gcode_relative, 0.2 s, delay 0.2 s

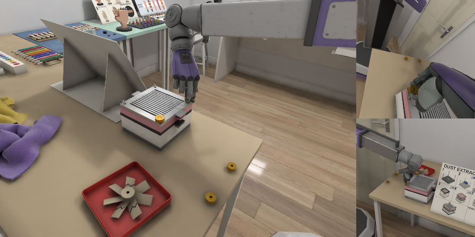R 657 -14 879, 0 0 -100, -70 72 0, 17, tips 15 30 121, 24 62 123, 6 63 123, -8 30 74, -17 31 65. Base. Camera 391 517 1216, 40 -71 -58, -85 -52 5

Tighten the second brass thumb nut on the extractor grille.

G91 G1 X0.0 Y-1.1 Z-0.1 A-0.2 B-0.3 C-22.9 S1.4
M100 (thumb) -0.3 2.1 0.0
M100 (middle) 0.0 -1.0 0.0
M100 (ring) 0.1 -0.7 -2.2
M100 (little) 0.2 -0.1 -1.4
